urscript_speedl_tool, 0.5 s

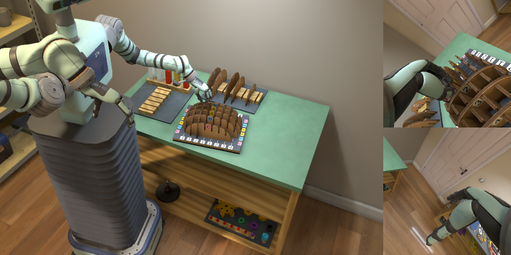R -203 589 695, 0 100 0, 96 0 -28, 81, tips 13 -10 103, 18 89 104, 3 90 105. L 52 1028 1338, 11 99 -1, -92 10 37, 10, tips 14 -31 104, 18 -54 105, 4 -53 105. Base. Camera 1190, 0 67 74, 100 0 0

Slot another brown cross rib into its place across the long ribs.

speedl(in_tool([0.002, -0.001, -0.001, 0.00, 0.00, 0.00]), a=5) # right
rq_move(0) # right
set_thumb([0.000, 0.000, 0.000]) # right
set_index([0.000, 0.000, 0.000]) # right
set_middle([0.000, 0.000, 0.000]) # right
speedl(in_tool([-0.219, 0.039, -0.003, 0.00, 0.02, 0.06]), a=5) # left
rq_move(209) # left
set_thumb([-0.002, 0.007, 0.002]) # left
set_index([0.000, -0.001, 0.002]) # left
set_middle([-0.002, 0.000, 0.000]) # left
set_base([0.000, 0.000, 0.000])
